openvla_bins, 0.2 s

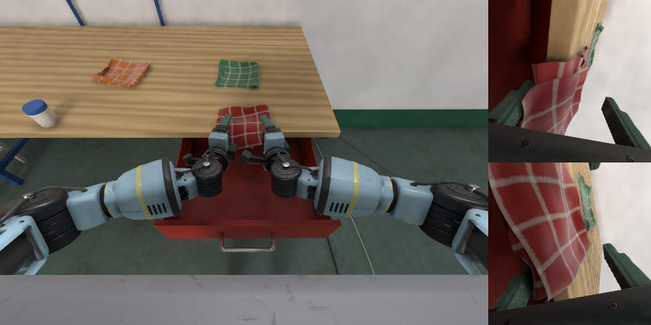R 60 -96 628, -18 -64 74, -3 -75 -66, 84. L -50 -96 633, 17 -64 75, 4 -76 -65, 89. Base. Head 0 55. Camera 1276, 0 -57 -82

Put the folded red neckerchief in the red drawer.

128 131 128 128 128 128 138 128 131 128 128 128 128 139 128 128 128 128 128
